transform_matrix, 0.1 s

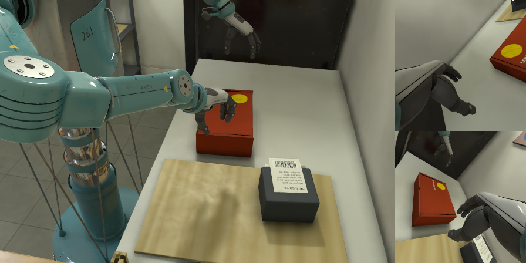R 463 -108 165, 11 18 -98, 60 77 21, 47, tips 15 16 124, 21 78 126, 4 78 125. L 484 336 147, 0 0 -100, -99 14 0, 77, tips 15 -1 125, 21 -93 126, 4 -93 125. Base. Camera 549 -770 675, -15 76 -63, 98 19 -1
right matrix: -0.794 0.597 0.112 0.463 0.607 0.773 0.181 -0.108 0.022 0.212 -0.977 0.165; gripper: 0.047; thumb: 0.015 0.016 0.124; index: 0.021 0.078 0.126; middle: 0.004 0.078 0.125
left matrix: -0.138 -0.990 0.005 0.484 -0.990 0.138 0.002 0.336 -0.002 -0.005 -1.000 0.147; gripper: 0.077; thumb: 0.015 -0.001 0.125; index: 0.021 -0.093 0.126; middle: 0.004 -0.093 0.125
base: 0.000 0.000 0.000

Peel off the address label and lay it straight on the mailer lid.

right matrix: -0.810 0.577 0.107 0.467 0.587 0.797 0.140 -0.114 -0.005 0.177 -0.984 0.170; index: 0.021 0.077 0.125
left matrix: -0.140 -0.990 0.001 0.483 -0.990 0.140 0.003 0.336 -0.003 -0.001 -1.000 0.146; index: 0.021 -0.092 0.126; middle: 0.004 -0.092 0.125
